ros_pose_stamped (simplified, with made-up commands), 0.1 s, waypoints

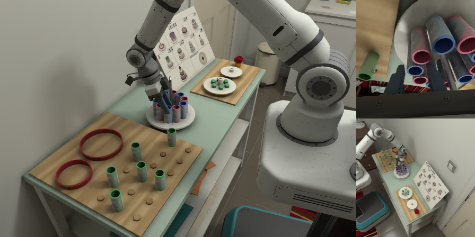R 538 -90 843, -39 -8 -92, 20 -98 -1, 38. Base. Camera 238 690 1447, 25 -75 -62, -95 -32 0
pose: {position: {x: 0.5379, y: -0.0901, z: 0.8431}, orientation: {x: 0.974, y: 0.101, z: -0.200, w: 0.018}}
gripper: {position: 0.0378}
base: {forward: 0.0000, left: 0.0000, turn_left: 0.000}

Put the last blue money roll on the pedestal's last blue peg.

pose: {position: {x: 0.5384, y: -0.0897, z: 0.8430}, orientation: {x: 0.975, y: 0.095, z: -0.201, w: 0.020}}
gripper: {position: 0.0435}
base: {forward: -0.0001, left: -0.0001, turn_left: 0.001}
